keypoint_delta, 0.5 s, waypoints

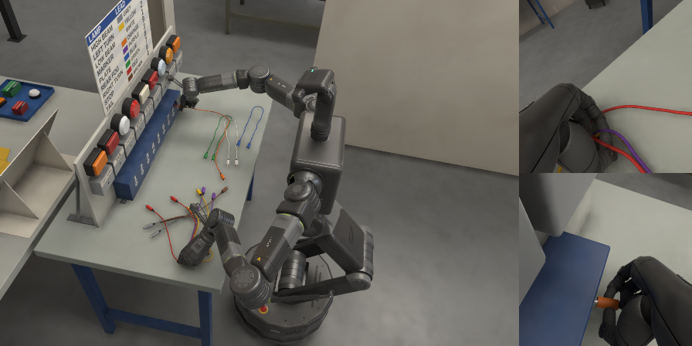R -281 1265 1573, -40 91 -8, 26 20 94, 0, tips 12 37 103, 18 58 107, 6 45 63, -10 43 55, -22 43 50. L -164 1305 776, -26 95 18, 58 0 82, 0, tips 19 -38 104, 20 -50 106, 6 -45 62, -10 -43 56, -22 -42 51. Base. Camera 1299, 6 73 68, 100 -8 0

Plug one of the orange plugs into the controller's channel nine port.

R498494486502503514508503512t508521487i505477484m500500500r500500500l501499501 L499503500501500500501500500t502478487i505519485m500500500r500500500l500500500 B500500501
